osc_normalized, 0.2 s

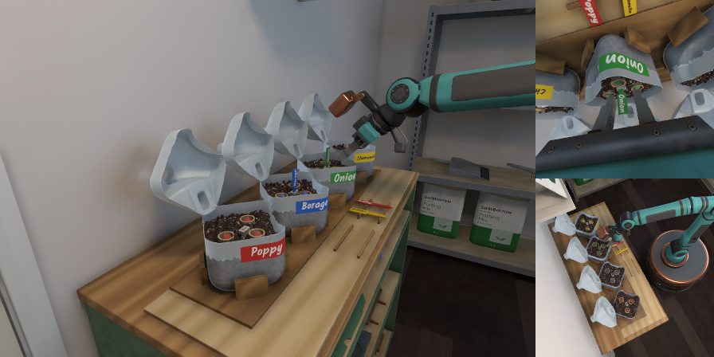R 671 58 165, 64 21 -74, -31 95 0, 32. Camera 124 787 436, 73 -59 -36, -64 -77 -2

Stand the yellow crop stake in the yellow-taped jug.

[-0.197, 0.007, -0.079, -0.020, 0.050, 0.002, 0.43]
